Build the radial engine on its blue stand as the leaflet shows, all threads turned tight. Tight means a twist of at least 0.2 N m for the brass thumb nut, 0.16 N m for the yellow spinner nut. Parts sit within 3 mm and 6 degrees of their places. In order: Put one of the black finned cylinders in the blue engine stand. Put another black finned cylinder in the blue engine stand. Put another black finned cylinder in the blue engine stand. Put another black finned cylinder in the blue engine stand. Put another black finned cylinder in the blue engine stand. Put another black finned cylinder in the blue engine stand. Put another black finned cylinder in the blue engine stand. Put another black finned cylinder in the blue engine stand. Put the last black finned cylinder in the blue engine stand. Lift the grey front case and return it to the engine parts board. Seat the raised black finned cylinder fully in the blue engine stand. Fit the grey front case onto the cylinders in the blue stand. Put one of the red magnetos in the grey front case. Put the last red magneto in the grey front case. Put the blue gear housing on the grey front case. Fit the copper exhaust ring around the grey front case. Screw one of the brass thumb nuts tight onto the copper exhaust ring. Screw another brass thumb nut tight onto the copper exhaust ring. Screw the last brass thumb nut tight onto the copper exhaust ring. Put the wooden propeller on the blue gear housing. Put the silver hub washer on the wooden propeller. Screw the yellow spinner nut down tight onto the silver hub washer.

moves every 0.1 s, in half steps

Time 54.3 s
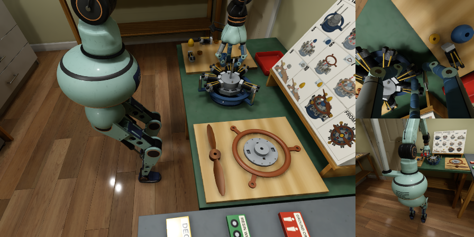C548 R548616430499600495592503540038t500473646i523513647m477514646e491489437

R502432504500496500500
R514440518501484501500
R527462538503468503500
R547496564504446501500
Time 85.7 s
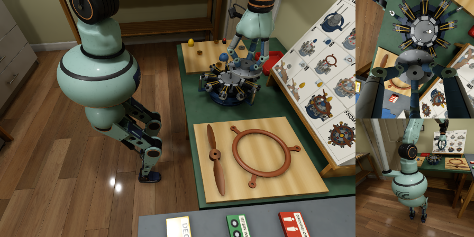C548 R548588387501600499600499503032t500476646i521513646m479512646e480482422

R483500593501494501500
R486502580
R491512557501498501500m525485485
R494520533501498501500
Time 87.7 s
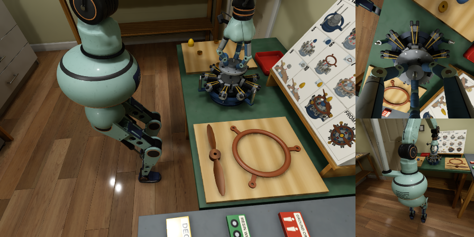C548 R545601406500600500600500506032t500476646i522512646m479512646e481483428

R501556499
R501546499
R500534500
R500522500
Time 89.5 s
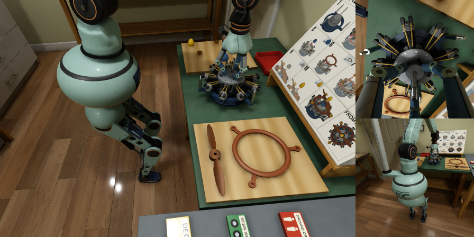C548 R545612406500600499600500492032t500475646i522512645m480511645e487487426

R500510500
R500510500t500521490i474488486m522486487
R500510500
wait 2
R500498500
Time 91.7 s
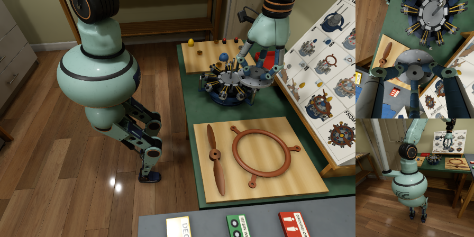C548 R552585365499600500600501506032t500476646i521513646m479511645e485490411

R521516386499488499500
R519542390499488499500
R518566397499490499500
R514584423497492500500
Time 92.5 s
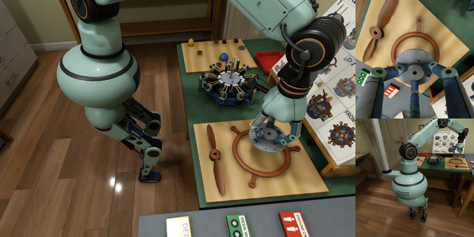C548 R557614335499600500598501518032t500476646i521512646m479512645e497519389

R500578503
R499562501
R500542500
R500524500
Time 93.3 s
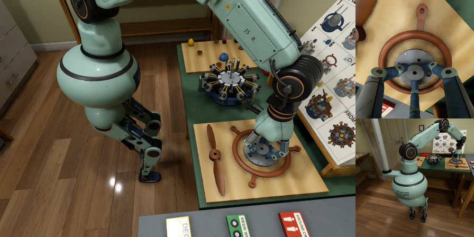C548 R557629335500600500598500517032t500476646i521512646m479512646e499526387

R500498500
Rt500515493i481489490m518489491
Rt500505498i493496498m506496498
Rt500499500i501500500m499500500
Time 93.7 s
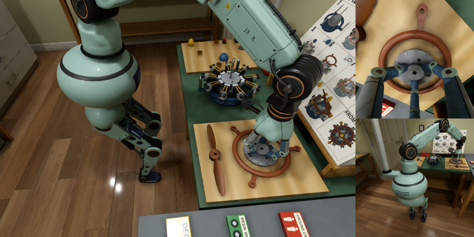C548 R557629335500600500598500517034t500475646i522512646m478512646e499526387

Rt500497500i503502500m498502500
Rt500496500i504502500m496503500
Rt500493500i506504500m494504500
hold
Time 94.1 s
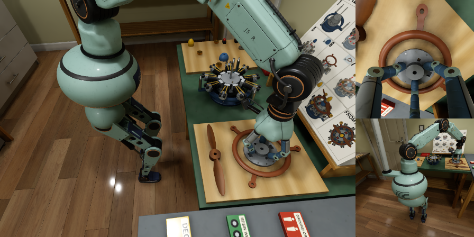C548 R557629335500600500598500517043t500470646i526515646m475515646e499526387

hold
hold
hold
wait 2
R500486503
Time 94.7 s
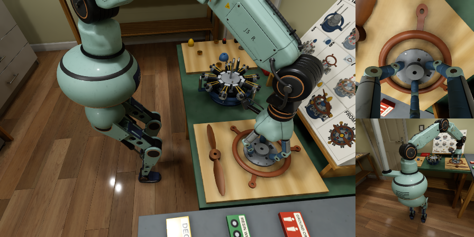C548 R557629335500600500598500517051t500467646i529517646m471517646e499526387

R500470508
R503448532500496500500
R507430558500492500500t500504500i496498500m504498500
R511418586500488500500
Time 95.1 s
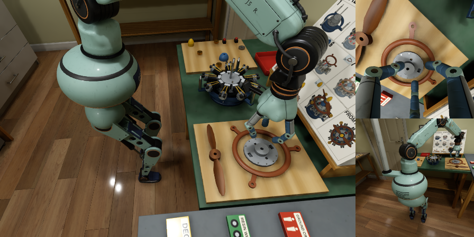C548 R558618341500600499598500520050t500467646i529517646m472517646e498516392

R512422603501486501500
R513442610501486501500t500504500i497498500m503498500
R515464611501486501500t500504499i495497498m505496498
R515484611501486501500t500502501i498499501m501499501
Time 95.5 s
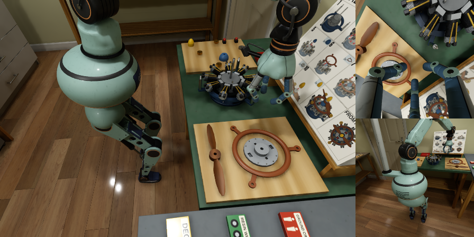C548 R561605368500600499595500532037t500473646i523514645m477513645e495502407

R513496610501488501500t500505498i492495497m508495497
R513504604503488500500t500499501i501501501m499501501
R511510592503488500500t500499501i501501501
R507526561501492501500
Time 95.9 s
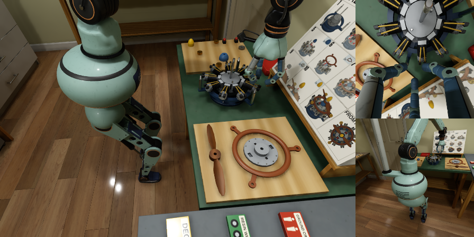C548 R564606389500600500592500540036t500473647i522513646m478513646e495497417

R504538534501496501500
R502528515i501500500
R500508503
hold
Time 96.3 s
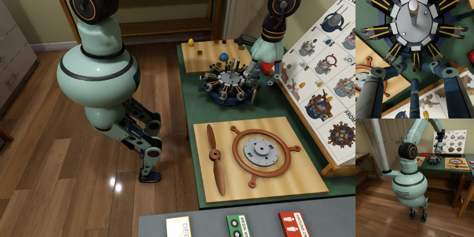C548 R564611392500600500591500541038t500473647i523514647m477513646e498499419

hold
R503504500503498503500
R506508500506496508500
R510512498509492514500
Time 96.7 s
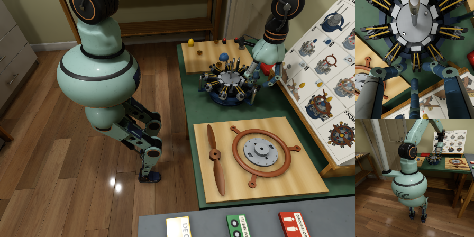C548 R565612392495600503590503543038t500473647i523514647m477513646e499501418

R513514498512490516500
R510514498509494514500
R504512498506496508500
R500516500
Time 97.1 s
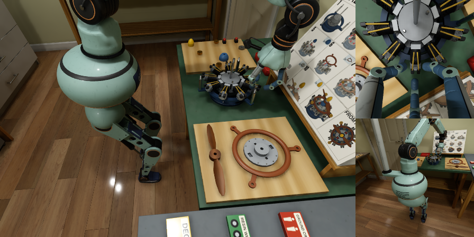C548 R566615392487599509588508548038t500473647i523514647m477513646e504509415

R497522503500500500500
R497526503
R496524502
R497520500
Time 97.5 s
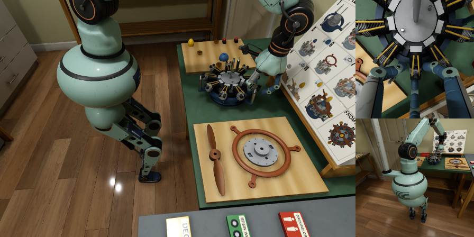C548 R565620392487599509588508547038t500473647i523514647m477513646e505511414

R499512501
R499506501
hold
hold
R499500501t500506500i496498500m504498500
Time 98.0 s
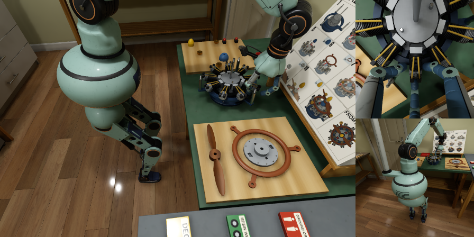C548 R565622392487599509588508547038t500473647i523514647m477513646e506512414

R497498503
R497498503t500506500i496498500m504498500
Rt500505500i496497500m504498500
Rt500501499i500499500m504498500
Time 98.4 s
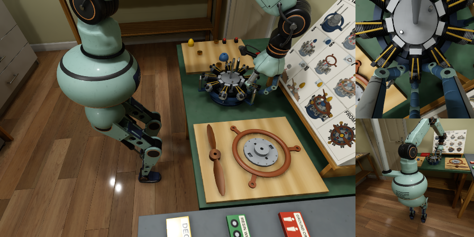C548 R565621393487599509588508547029t500479647i520512647m481511646e505511415

Rt500505498i495497498m503498499
Rt500512494i485491492m512492493
Rt500520490i476485485m521488486
Rt500521489i475483483m522487485
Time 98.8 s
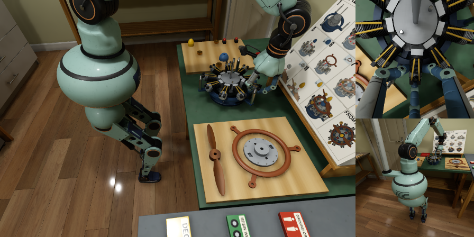C548 R565621393487599509588508547021t500481646i517512646m486508644e505511415

R500496500t500515493i483486490m513493493
R499490499t500514494i484487491m512494494
R499486499498502496500i484486491m512495494
R499486499494504492500
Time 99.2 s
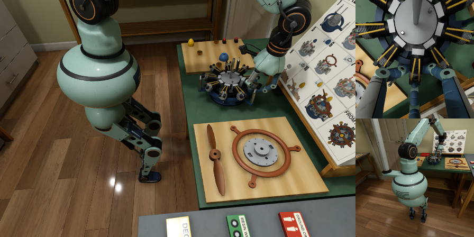C548 R565620393487599509588507547021t500481646i517513645m486507644e505509415

R496486499489506485500
R494488497488506481500
R494490497489506485500t500515492i483484489m513494493
R496494499493504490500t500514493i484485490m512495494
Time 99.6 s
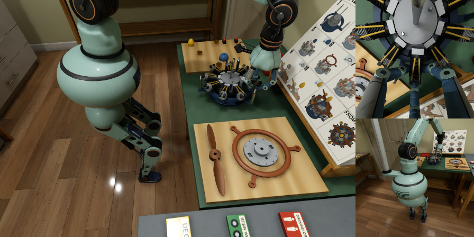C548 R564617392500600501590500543021t500482646i518512646m486508644e500502418

hold
Ri484485490
hold
hold
R499504499503496503500
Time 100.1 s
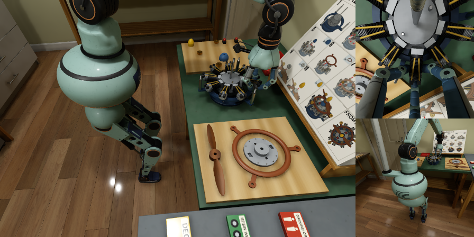C548 R564617392502600499591499542021t500482646i518512646m487508644e499500418

R500508497505490507500
R500512497505492507500i484484490
R500512500
R500510500
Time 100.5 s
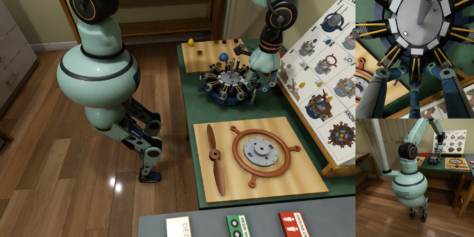C548 R564619392498600502589501546021t500482646i518512646m487508644e501503417

R500510500
R499512501
R497512503
R497510500t500516492i482482488m515493492
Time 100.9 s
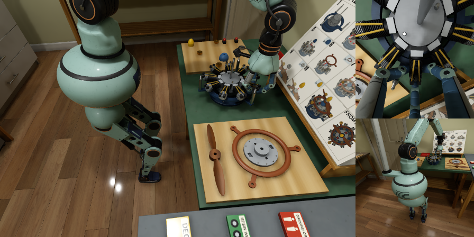C548 R564621392498600502589501546021t500482646i518512646m486509645e501504417

Rt500518491i480481486m517491490
Rt500517492i481482487m515493492
Rt500518491i479481486m516493491
Rt500515493i482486489m513494493
Rt500505498i494494497m505498498
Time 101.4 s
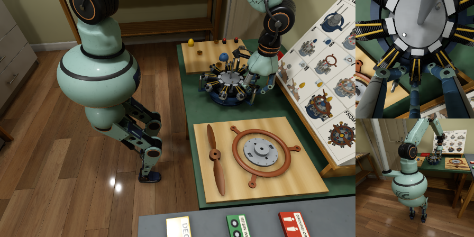C548 R563622392498600502589501546021t500482646i518512646m487508644e502505417

Rt500499500i501500500m499500500
Rt500497500i503501500m497502500
R500500500t500495500i504502500m496503500
Rt500493500i505502500m492505501
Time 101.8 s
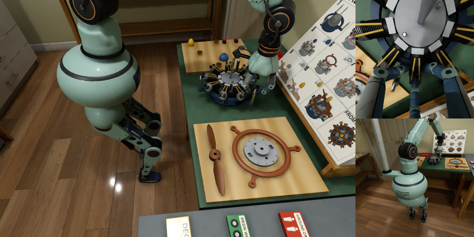C548 R563622392498600502589501546029t500477646i522513646m484510644e501504417

Ri505502500
Ri501500501m494503502
hold
R503498500
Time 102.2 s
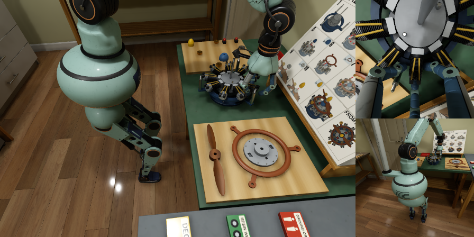C548 R563622392498600502589501546038t500473646i524514647m477514646e501504417

Rm499500500
R506498497m499500500
R507498495
R504498496
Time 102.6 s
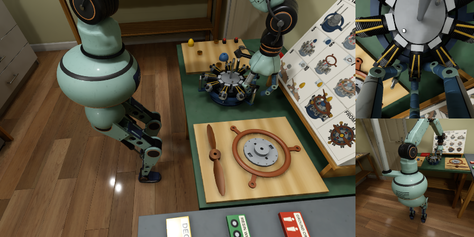C548 R564621391498600502589501546038t500473646i523514647m477514646e502505416

hold
hold
hold
R500488500
R500474500
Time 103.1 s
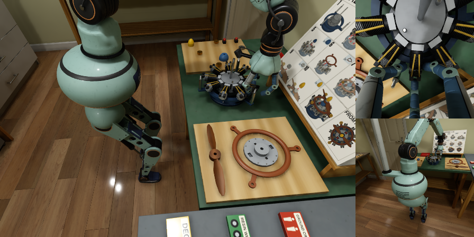C548 R565620391498600502589501546038t500473646i523514647m477514646e501505416

R500452500
R500438497t500494500i506503499m494503500
R498438487
R496452472500502500500i505502500
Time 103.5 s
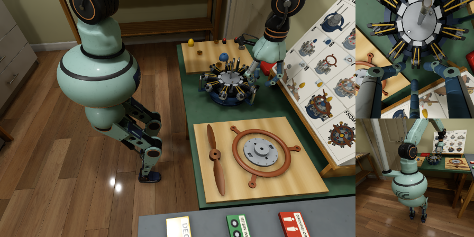C548 R564608390498600502589501546046t500468646i527516646m473515646e497499417

R493470442500504500500
R489488417499506499500
R486498403499506499500
R487502396499506499500
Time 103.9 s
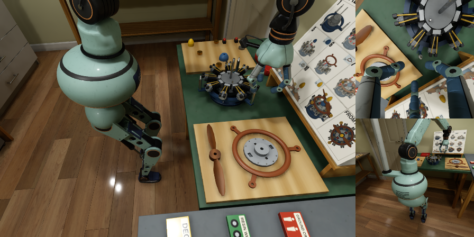C548 R562604373499600501590500543051t500467646i529516647m471517647e495500410

R487506396499506499500
R485514394499508499500
R487530396499508499500
R487548399497506500500
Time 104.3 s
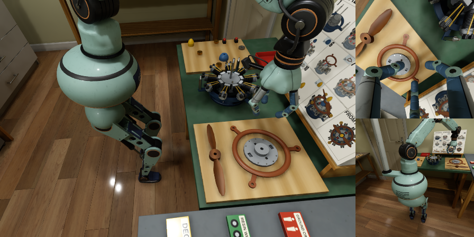C548 R559607350500600501593500538051t500467646i529516647m471517647e496508398

R489562411497506500500
R491564432499504499500
R495552461
R498532485
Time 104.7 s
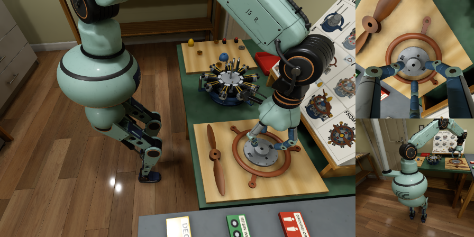C548 R557620335500600501594500535051t500467646i529516647m471517647e498521388

R500514497
R500504500499502499500
hold
hold
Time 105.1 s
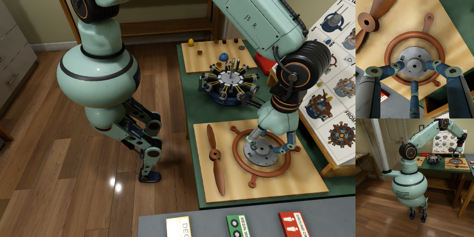C548 R557622335500600500594500534051t500467646i529516647m471517647e498522388

R500506500
R500514500
R500524500
R500530500t500505500i495498500m504498500
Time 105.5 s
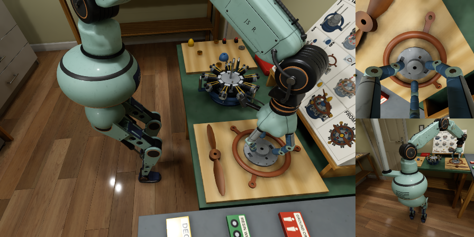C548 R557625335500600500594500534051t500467646i529516647m471517647e498523387

R501526499t500509500
R501518499t500504500i495498500m504498500
R500510500t500504500i495497500m504498500
Rt500499500m504498500
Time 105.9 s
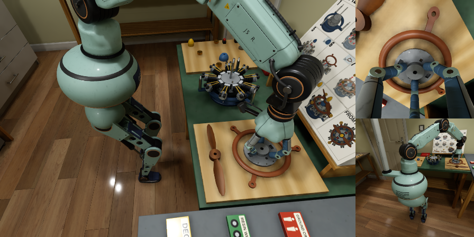C548 R557629335500600500594500535040t500473646i524514647m475514646e499526386

Ri500499500m504498500
Rt500504498i494496497m505497498
Rt500513495i484490492m515492493
Rt500516494i480489490m518490491
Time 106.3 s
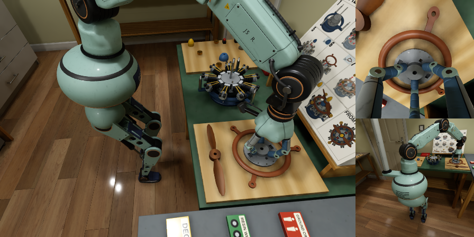C548 R557629335500600500594500535036t500474646i522513646m478512646e499526386

R500498500
R500488500
R500474503i482489491
R496454516500502500500
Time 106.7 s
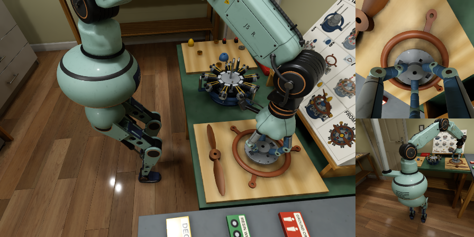C548 R557625335500600500594500534034t500475646i522513646m479512646e499524387

R493434534500504500500
R490420561500506500500t500516493i479487489m519489490
R485418584501510501500t500518492i477486487m521488488
R482416597500512503500t500520491i475485485m523486486
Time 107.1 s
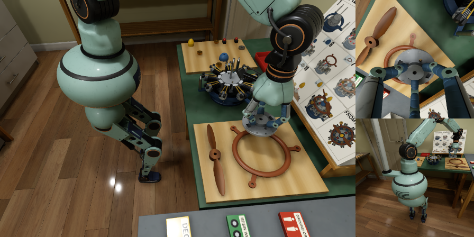C548 R554608350501600500596499529034t500475646i522513646m479512645e494507396

R482418603500510503500
R482418603501510501500m523487487
R482424603501512501500
R482442603501512501500
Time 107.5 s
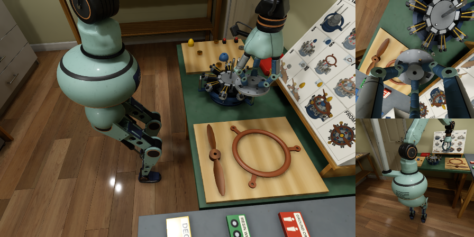C548 R551592372501600499598499521033t500475646i522512646m479513645e486490412

R482462606501512501500
R482480606501510501500
R482494603501510501500
R484500594500510500500
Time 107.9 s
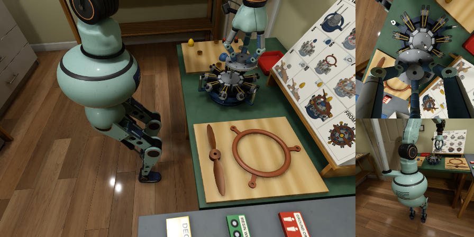C548 R547588392501600499599499513033t500475646i522512646m480513645e478481424

R485502581500510500500
R490510556i474487486m522486488
R494520533503504500500
R499516513
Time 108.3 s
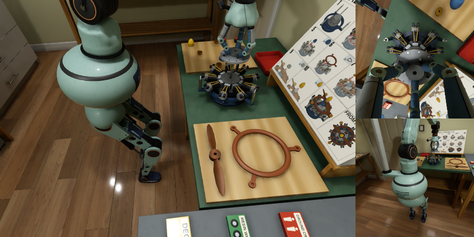C548 R545591406501600499600499508033t500475646i522513646m479513645e476479429

hold
R500500500
hold
hold
R501504499500506503500
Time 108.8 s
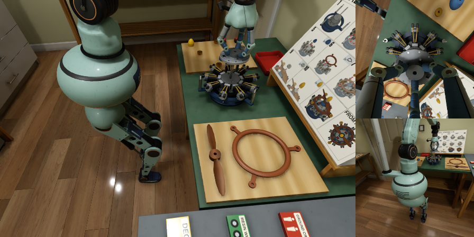C548 R545591406501600500600499507033t500475646i522513646m479512645e476479429

R501510499502510504500
R500514500501508501500
R500512500
R500506500
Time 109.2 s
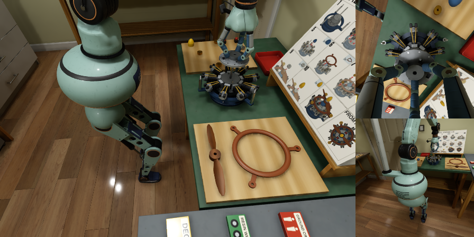C548 R545594406499600501600501502033t500475646i522513646m479512645e478480428

R500502500
hold
hold
R500508500
R500518500
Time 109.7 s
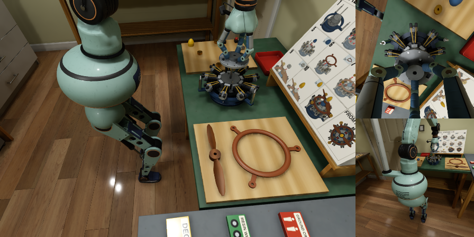C548 R545595405500600501600500502033t500475646i522513646m479512645e478480428

R500536500
R500548500
R500556500
R500556500
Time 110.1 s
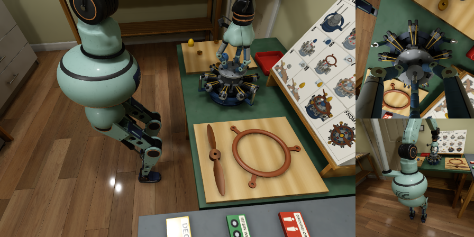C548 R545606406499600501600501503033t500475646i522513646m479512645e483484427

R500546500
R500534500
R500522500
R500512500
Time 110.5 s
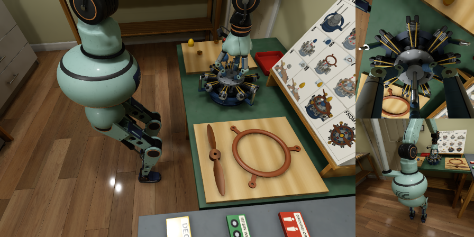C548 R545613406499600501600501503033t500475646i521513646m479512645e488487426

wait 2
Rt500515493i480489490m517489491
Rt500505498i493496498m506496498
Rt500499500i501500500m499500500
Rt500497500i503502500m497502500
Rt500496500i503502500m497502500
hold
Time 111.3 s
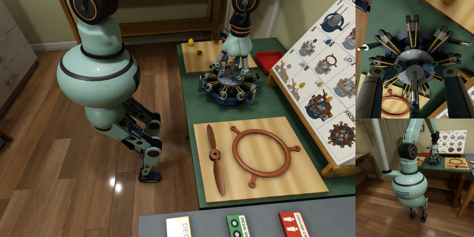C548 R545613406500600501600500503040t500472646i524514646m476514646e488488426

Rt500499500
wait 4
R501498499
hold
R500500500t500499500i501501500m499501500
